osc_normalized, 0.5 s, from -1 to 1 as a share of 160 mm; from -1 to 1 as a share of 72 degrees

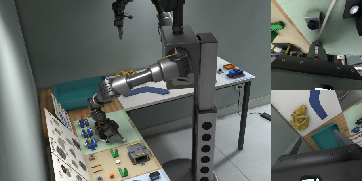R 410 -483 456, 0 0 -100, 0 100 0, 110. L 412 203 18, -58 6 -81, -10 -99 0, 12. Base. Camera 247 1624 1074, 4 -89 -46, -100 -1 -7

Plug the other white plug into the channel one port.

[0.000, 0.000, 0.000, 0.000, 0.000, 0.000, -1.00, 0.032, -0.013, 0.187, -0.049, -0.064, -0.045, 1.00, 0.000, 0.000, 0.000]
